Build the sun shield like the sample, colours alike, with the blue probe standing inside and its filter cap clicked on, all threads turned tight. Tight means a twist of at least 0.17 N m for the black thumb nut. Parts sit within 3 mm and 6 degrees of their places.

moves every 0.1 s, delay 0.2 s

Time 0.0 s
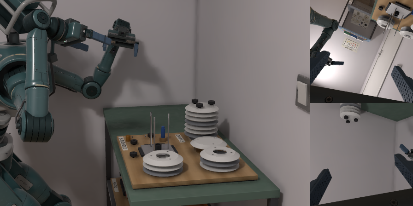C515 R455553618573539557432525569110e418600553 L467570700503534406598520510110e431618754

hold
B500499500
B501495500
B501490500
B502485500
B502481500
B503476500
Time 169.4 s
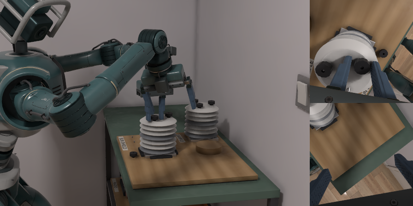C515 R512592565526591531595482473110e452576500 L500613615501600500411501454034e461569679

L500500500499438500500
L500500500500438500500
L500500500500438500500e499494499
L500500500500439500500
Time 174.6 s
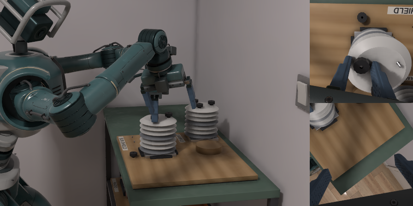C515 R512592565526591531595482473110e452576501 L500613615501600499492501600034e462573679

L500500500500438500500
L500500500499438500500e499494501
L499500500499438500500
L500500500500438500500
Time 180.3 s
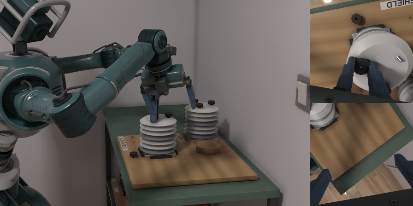C515 R512592565526591531595482473110e452577501 L500614615501600500531500595022e462573679

hold
hold
hold
L500500500500519500500
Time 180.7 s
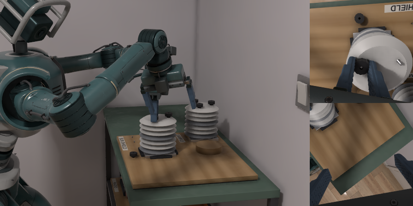C515 R512592565526591531595482473110e452576501 L500614615501600500512500599022e462573679

L500500500500535500500
L500500500500529500500
L500500500500512500500
hold
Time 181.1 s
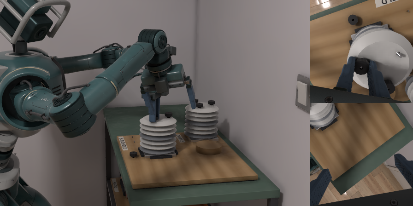C515 R512592565526591531595482473110e452576501 L500614615501600500540500592022e462573679

hold
L501500500500501500515
hold
hold
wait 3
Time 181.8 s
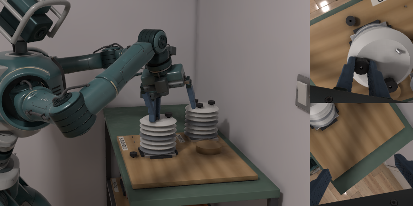C515 R512592565526591531595482473110e452576501 L500613615500600500544500590022e462574679

L500500500
hold
hold
hold
L500497500
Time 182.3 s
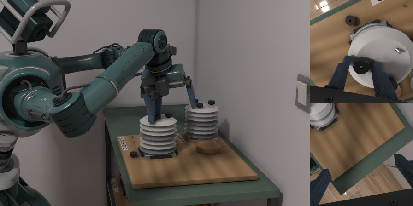C515 R512592565526591531595482473110e452576501 L500614615501600500544500590037e462574679

L500491500
L499479500
L498469500500499499500e496479497
L494473499501493496500e494475502
L488486498501485493503e494478508
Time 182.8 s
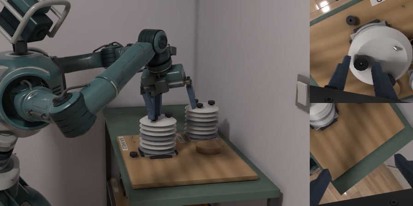C515 R512592565526591531595482473110e452576501 L500608615501600500544500590037e461569678

L479508496501474488500e495488517
L472526495500466483500e498496515
L470535495498466482500e499500511
L474536496497469484500
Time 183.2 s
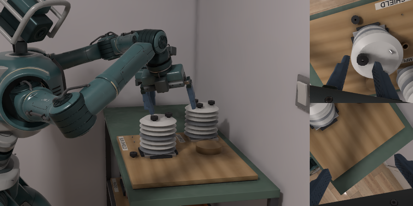C515 R512592565526591531595482473110e452577501 L493605614514599503518495598040e459563683

L481538497497477488500
L488540498498486493500
L495541499499494497500
L498539500
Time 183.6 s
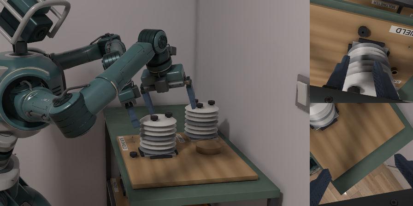C515 R512592565526591531595482473110e452577501 L484621613533594508478499598040e460566683

L499531500
L500519500
L500508500
hold
